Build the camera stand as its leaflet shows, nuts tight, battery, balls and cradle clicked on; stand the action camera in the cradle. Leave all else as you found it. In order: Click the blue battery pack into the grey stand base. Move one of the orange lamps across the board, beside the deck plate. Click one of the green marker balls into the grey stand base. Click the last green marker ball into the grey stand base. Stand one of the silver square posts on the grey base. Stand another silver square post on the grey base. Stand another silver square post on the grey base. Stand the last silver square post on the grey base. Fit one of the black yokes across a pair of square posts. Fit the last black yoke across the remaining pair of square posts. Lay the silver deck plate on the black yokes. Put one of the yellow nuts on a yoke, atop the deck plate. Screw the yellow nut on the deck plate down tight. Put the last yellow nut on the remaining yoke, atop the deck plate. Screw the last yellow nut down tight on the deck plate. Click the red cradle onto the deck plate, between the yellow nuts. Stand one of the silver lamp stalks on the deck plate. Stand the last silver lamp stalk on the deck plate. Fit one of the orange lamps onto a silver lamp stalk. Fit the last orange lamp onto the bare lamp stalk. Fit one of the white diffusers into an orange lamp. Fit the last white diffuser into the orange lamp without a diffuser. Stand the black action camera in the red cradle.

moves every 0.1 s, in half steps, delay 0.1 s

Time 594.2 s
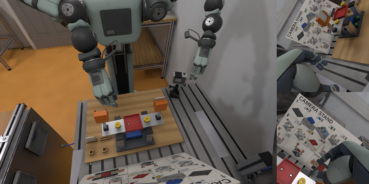C549 R474590315521598502518498402008t513525604i513555605m505536560r492534555e403519370 L561603365500600500532500595044t513489604i520432605m505432605r492466555e575512445

R385510475496496528500
R389530476497496524500m500500502
R407558478498496520500e461530492
R440592485499498512500
R471614494499500506500
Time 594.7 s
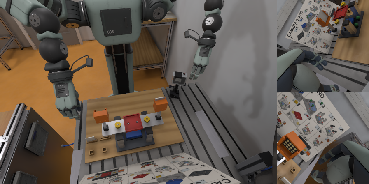C549 R448603308501600500521500402009t513524604i513555605m505536562r492534555e393524370 L561603365500600500532500595044t513489604i520432605m505432605r492466555e575512445

R490620500
R498618502
R500610502
R499590504
R499564504e506546481
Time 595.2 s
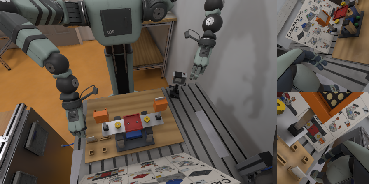C549 R446633308499600500521500402009t513524604i513555605m505536562r492534555e396539361 L561603365500600500532500595044t513489604i520432605m505432605r492466555e575512445

R500536502
R498514502
hold
R500498502
hold
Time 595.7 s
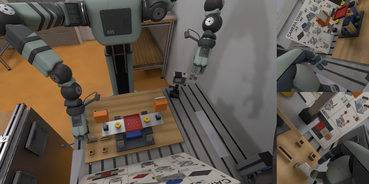C549 R446638308500600499521499402009t513524604i513555605m505536562r492534555e396543360 L561603365500600500532500595044t513489604i520432605m505432605r492466555e575512445

R500502502
R502508502500498498500
R502514502
R499520504500498498500
R499522504t500503500i500497500
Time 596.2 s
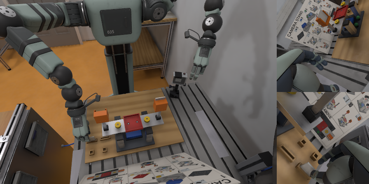C549 R447641308501600500523500403009t513524604i513555605m505536562r492534555e396545359 L561603365500600500532500595044t513489604i520432605m505432605r492466555e575512445

R498516502t500504500i501495500
R500508500t500504500i501495500
Rt500504500i501495500
Rt500504500i500495500
Rt500504500i500495500
